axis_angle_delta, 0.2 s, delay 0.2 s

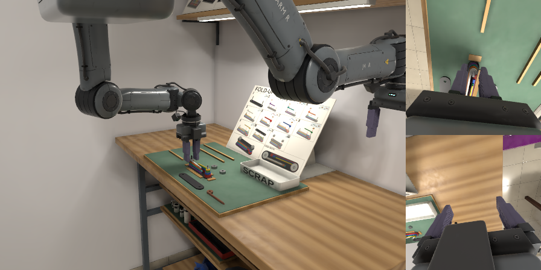R 636 -194 224, 0 0 -100, 0 -100 0, 94. L 370 348 52, 0 0 -100, 100 0 0, 26. Base. Camera -161 -628 452, 49 83 -28, 86 -51 0

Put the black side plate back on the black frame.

right position: 0.0 0.0 0.0
left position: 0.0 -0.1 1.9; gripper: 2.6
base: 0.0 0.0 0.0
